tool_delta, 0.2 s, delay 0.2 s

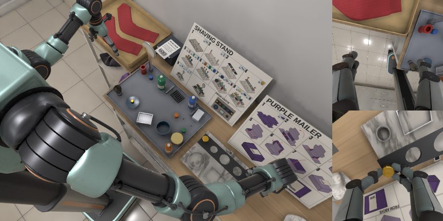R 339 931 112, 0 100 0, -35 0 94, 17, tips 0 -18 145, 12 17 146, -12 15 146. L -291 843 722, 0 100 0, 79 0 -61, 126, tips 0 75 145, 12 -74 147, -12 -74 147. Base. Camera 1032, 0 91 41, 100 0 0

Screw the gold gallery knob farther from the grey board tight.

R503501500500500607485t500525488i500481492m500481492 L500499500500500500500 B500500500
